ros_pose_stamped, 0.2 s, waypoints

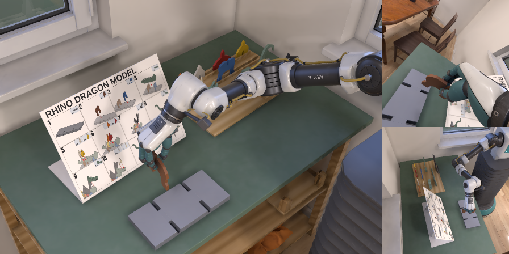R 481 -470 201, 0 0 -100, 100 -8 0, 5, tips 15 36 125, 23 56 125, 6 55 126, -10 41 62, -22 40 57. Base. Camera 962 224 1152, -47 -55 -70, -78 63 3
pose: {position: {x: 0.4813, y: -0.4699, z: 0.2013}, orientation: {x: -0.737, y: -0.676, z: 0.001, w: 0.000}}
gripper: {position: 0.0051}
thumb: {thumb_x: 0.0150, thumb_y: 0.0357, thumb_z: 0.1247}
index: {index_x: 0.0232, index_y: 0.0562, index_z: 0.1252}
middle: {middle_x: 0.0061, middle_y: 0.0553, middle_z: 0.1260}
ring: {ring_x: -0.0096, ring_y: 0.0410, ring_z: 0.0623}
little: {little_x: -0.0216, little_y: 0.0400, little_z: 0.0569}
base: {forward: 0.0000, left: 0.0000, turn_left: 0.000}

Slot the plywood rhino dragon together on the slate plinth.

pose: {position: {x: 0.4841, y: -0.4586, z: 0.1786}, orientation: {x: -0.728, y: -0.686, z: 0.005, w: -0.007}}
gripper: {position: 0.0000}
thumb: {thumb_x: 0.0153, thumb_y: 0.0393, thumb_z: 0.1237}
index: {index_x: 0.0233, index_y: 0.0542, index_z: 0.1245}
middle: {middle_x: 0.0066, middle_y: 0.0538, middle_z: 0.1248}
ring: {ring_x: -0.0097, ring_y: 0.0410, ring_z: 0.0621}
little: {little_x: -0.0214, little_y: 0.0400, little_z: 0.0569}
base: {forward: 0.0000, left: 0.0000, turn_left: -0.001}
